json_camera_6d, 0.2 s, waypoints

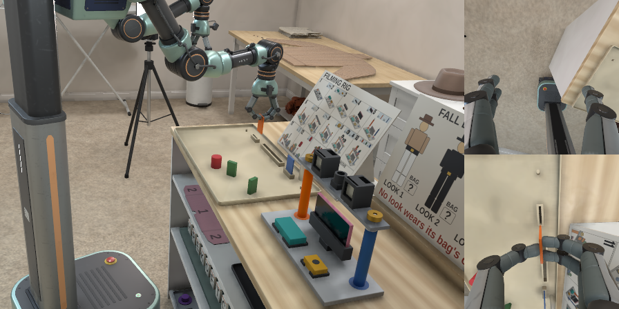R 100 -118 1623, -8 91 41, 94 -7 33, 0, tips 0 -9 128, 12 7 130, -12 7 130. L -128 -379 1856, -7 91 41, 60 37 -71, 126, tips 0 75 145, 12 -74 147, -12 -74 147. Base. Camera 643, 8 -91 -41
{"right": {"position": [0.100, -0.118, 1.623], "rotation": [-0.330, -0.408, 0.851, 0.941, -0.067, 0.333], "gripper": 0.000, "thumb": [0.000, -0.009, 0.128], "index": [0.012, 0.007, 0.130], "middle": [-0.012, 0.007, 0.130]}, "left": {"position": [-0.128, -0.379, 1.856], "rotation": [0.794, -0.196, 0.575, 0.603, 0.368, -0.707], "gripper": 0.126, "thumb": [0.000, 0.075, 0.145], "index": [0.012, -0.074, 0.147], "middle": [-0.012, -0.074, 0.147]}, "base": [0.000, 0.000, 0.000]}

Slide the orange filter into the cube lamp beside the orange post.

{"right": {"position": [0.123, -0.114, 1.567], "rotation": [-0.330, -0.407, 0.852, 0.940, -0.064, 0.334], "gripper": 0.000, "thumb": [0.000, 0.000, 0.122], "index": [0.012, -0.001, 0.125], "middle": [-0.012, -0.001, 0.126]}, "left": {"position": [-0.127, -0.379, 1.855], "rotation": [0.794, -0.196, 0.576, 0.603, 0.369, -0.707], "gripper": 0.126, "thumb": [0.000, 0.075, 0.145], "index": [0.012, -0.074, 0.147], "middle": [-0.012, -0.074, 0.147]}, "base": [0.000, 0.000, 0.000]}
